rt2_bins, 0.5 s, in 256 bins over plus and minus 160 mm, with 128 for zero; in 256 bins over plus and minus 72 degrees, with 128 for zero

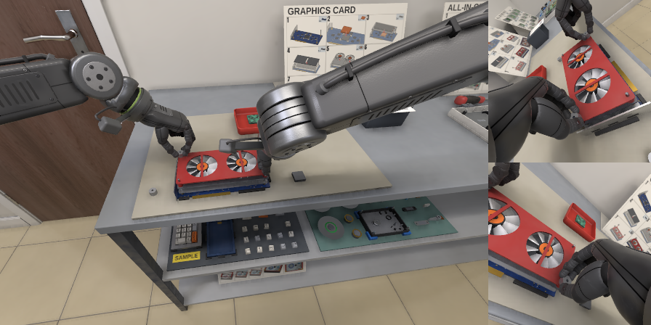R 432 -95 65, -2 1 -100, 99 -16 -2, 7, tips 11 30 104, 20 47 105, 5 52 106, -8 33 49, -18 33 45. L 509 85 66, -1 2 -100, -24 97 2, 7, tips 18 -31 104, 20 -50 106, 5 -49 105, -8 -33 50, -18 -33 45. Base. Camera 134 -10 386, 70 -10 -71, -14 -99 0

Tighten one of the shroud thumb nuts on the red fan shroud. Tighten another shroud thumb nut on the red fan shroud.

0 128 128 128 128 127 88 255 129 126 129 128 129 129 128 128 128 128 129 127 128 129 127 128 128 127 127 128 88 255 125 130 129 128 128 128 128 127 129 128 127 127 128 126 127 128 128 128
